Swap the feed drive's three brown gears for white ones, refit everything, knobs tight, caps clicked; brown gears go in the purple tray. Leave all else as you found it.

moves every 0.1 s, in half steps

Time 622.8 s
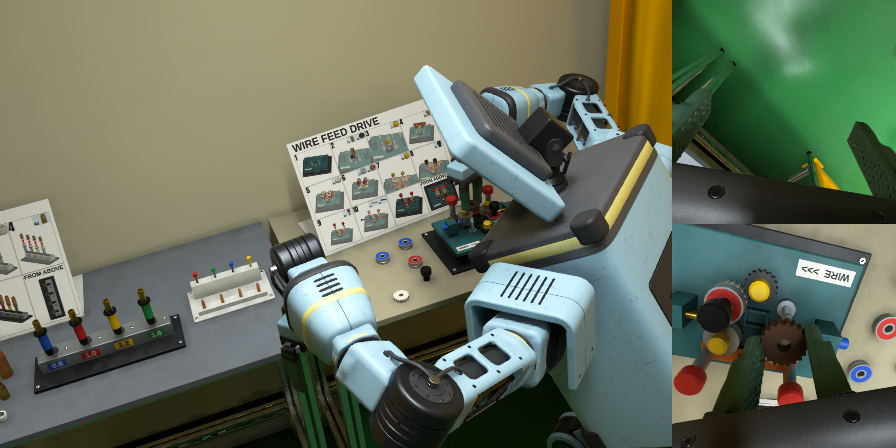C533 R549745632499600500423499436033e618702665 L463720481500600500446500416110e500680415

R542472562501556498500
R551482577500568500500
R556490583500578500500
R558494585500584500500
R556500583501590498500
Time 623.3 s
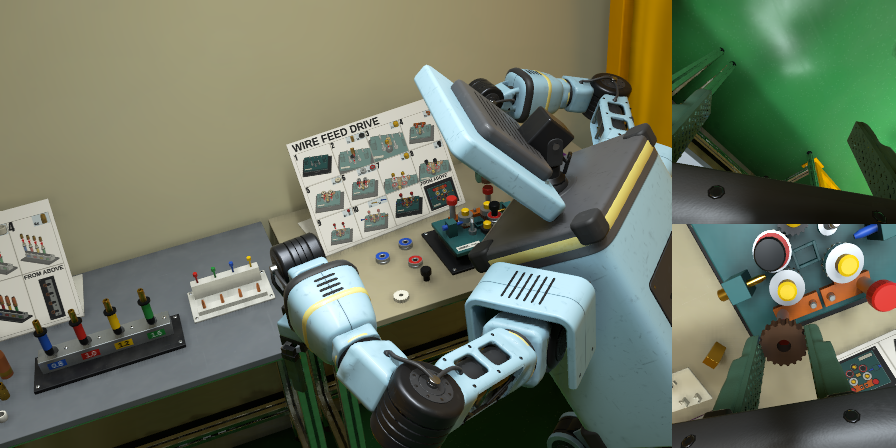C533 R563740652499600500400499496033e637704662 L463719481500600500446500416110e500680415

R555502585501594498500
R555506585501598498500
R556508583500602500500
R556512583500604500500
R555514585501606498500
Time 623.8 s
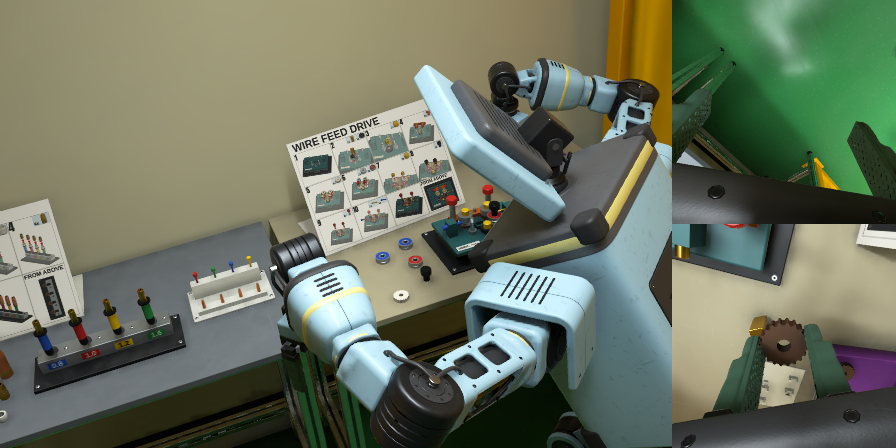C533 R579742674500600499438501578033e651708658 L463719481500600500446500416110e500680415

R553518584501606498500
R555522582503604500500
R555526582503600500500
R553528581500598500500
R551534580500594500500
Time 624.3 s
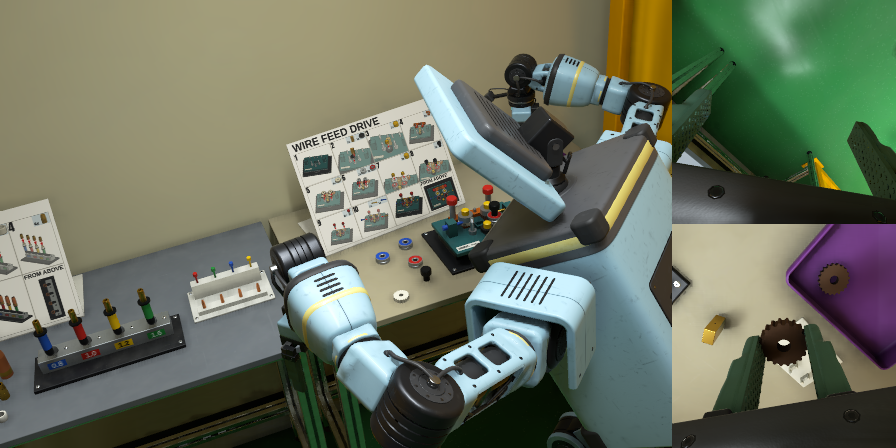C533 R594748697500600499530501595033e656709655 L463719481500600500446500416110e500680415

R551540577501588498500
R548544572501580498500
R543544565503574500500
R531536548503564500500
R518526532501554498500
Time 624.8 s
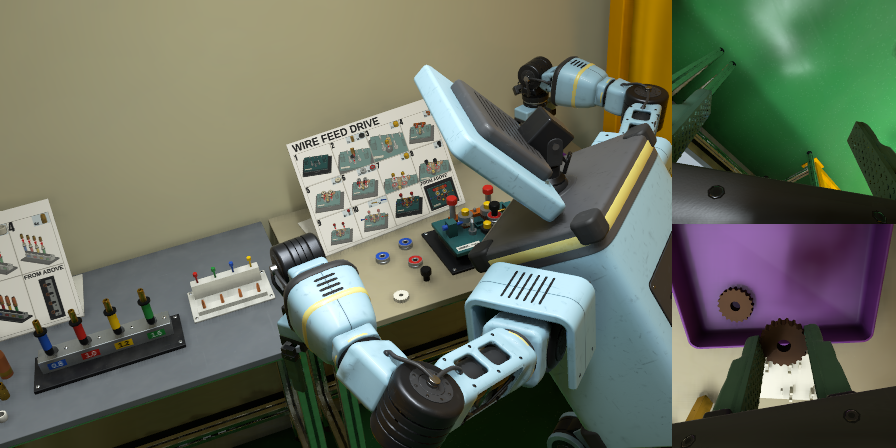C533 R607759714500600500586500550033e656710656 L463719481500600500446500416110e500680415

R507514516500530500500
R502506504502510501500
hold
hold
R500516500498498499500
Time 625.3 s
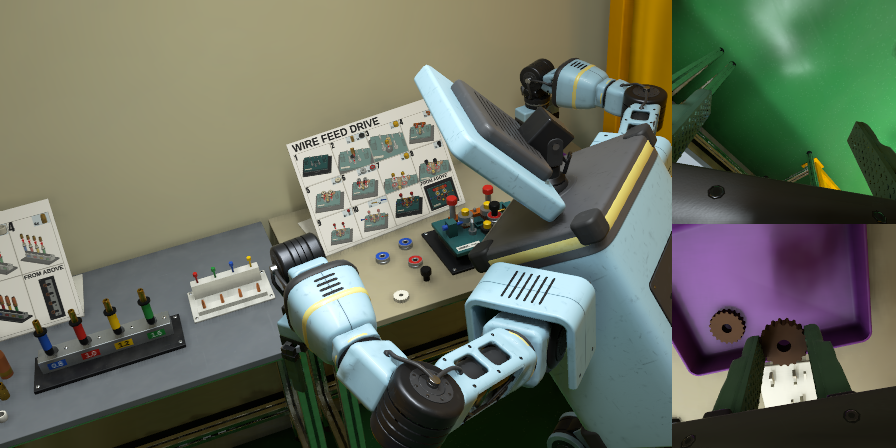C533 R608761716499600500593500538033e655710656 L463719481500600500446500416110e500680415

R502534501
R500548500500498500500
R500554500
R500548500
R500536500
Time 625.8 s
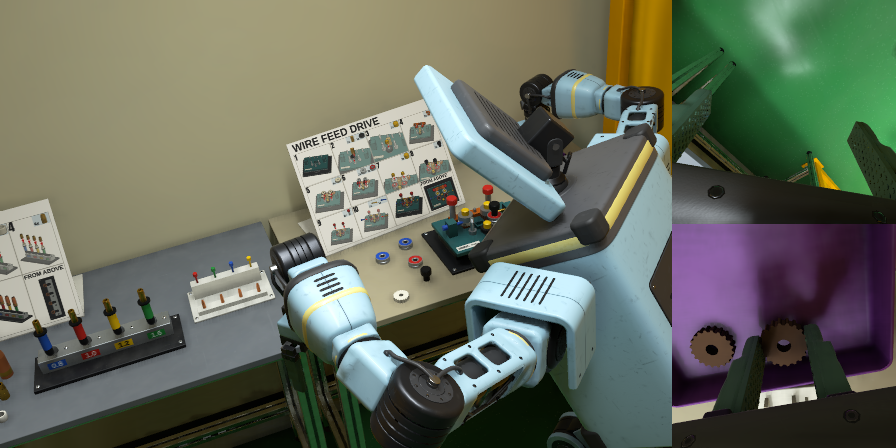C533 R608773717500600500592500539033e655712656 L463719481500600500446500416110e500680415

R500524500
R500514500500500500514
R500508500500500500510
hold
hold
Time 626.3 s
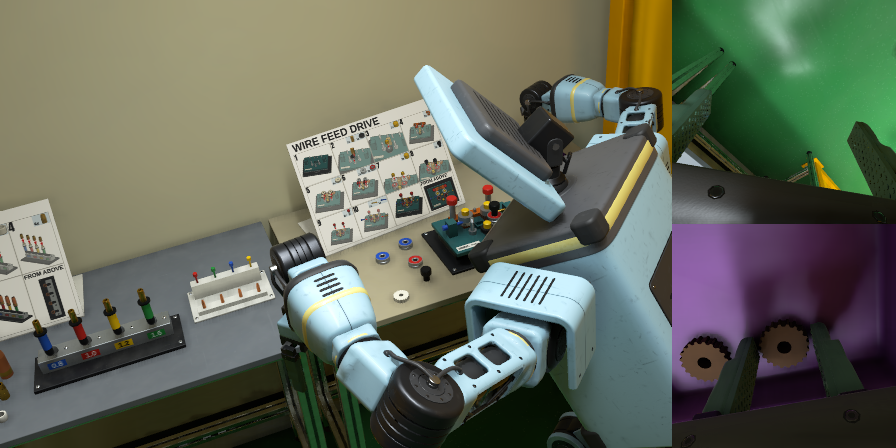C533 R608777717500600500592500539043e654712656 L463720481500600500446500416110e500680415

hold
hold
R500478500
R498454499
R492440491
R480436477
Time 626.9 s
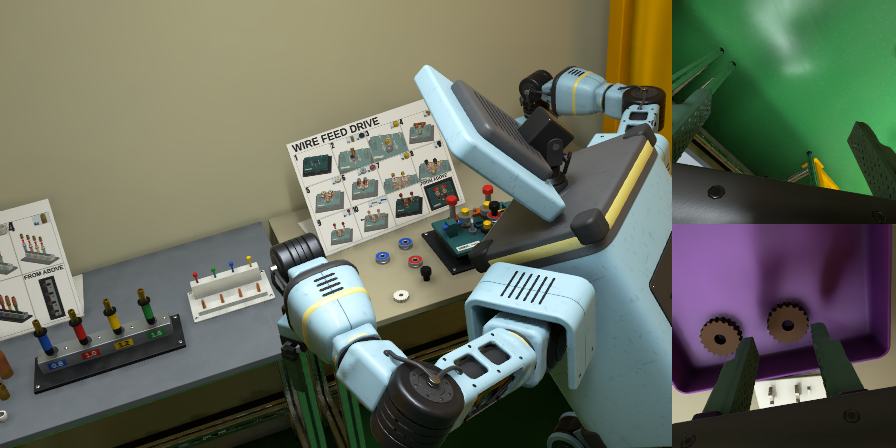C533 R607767715500600500592500539043e655711656 L463719481500600500446500416110e500680415

R462438454500498500500
R446444436
R439452426500498500500
R436458420498496499500
R433464418
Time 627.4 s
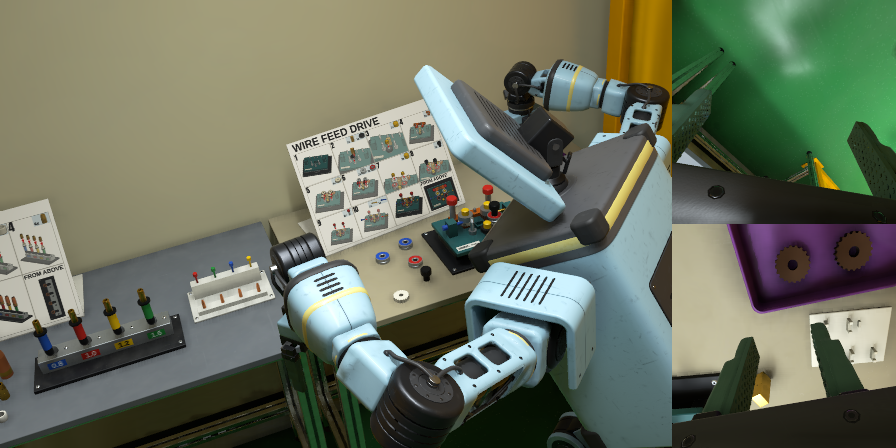C533 R591753697500600501591500541043e656710656 L463719481500600500446500416110e500680415

R431468419497496500500
R431472417
R431474417499496502500
R431478417500496500500e458492517 Le499500502
R431482417
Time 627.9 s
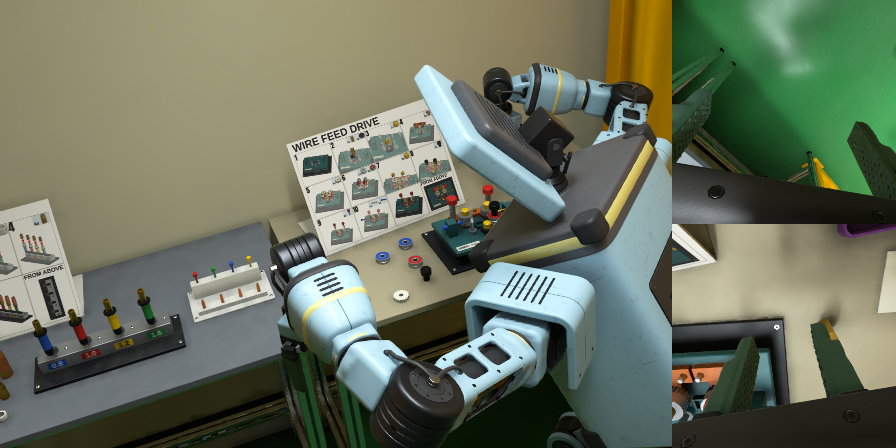C533 R573746674500600501590500544043e647709659 L463719481500600500446500416110e500680415

R429484415500496500500
R429488415
R429490415497496500500
R429494415497496500500
R431498414500496500500e417492511
